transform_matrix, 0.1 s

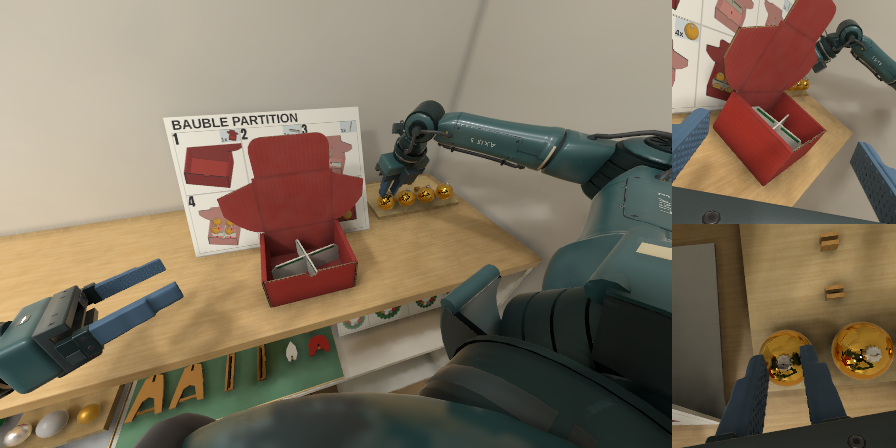R 464 -458 892, 36 -7 -93, -19 -98 1, 26. L 381 47 964, 24 -97 -7, -90 -25 35, 110. Base. Camera 101 -47 1208, 65 -43 -63, -55 -84 0
right matrix: 0.916 -0.187 0.356 0.464 -0.172 -0.982 -0.074 -0.458 0.364 0.007 -0.931 0.892; gripper: 0.026
left matrix: 0.359 -0.901 0.241 0.381 0.022 -0.250 -0.968 0.047 0.933 0.353 -0.070 0.964; gripper: 0.110
base: 0.000 0.000 0.000

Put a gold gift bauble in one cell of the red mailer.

right matrix: 0.915 -0.187 0.356 0.465 -0.172 -0.982 -0.074 -0.458 0.364 0.006 -0.931 0.893; gripper: 0.000
left matrix: 0.360 -0.901 0.241 0.381 0.022 -0.250 -0.968 0.047 0.933 0.354 -0.070 0.964
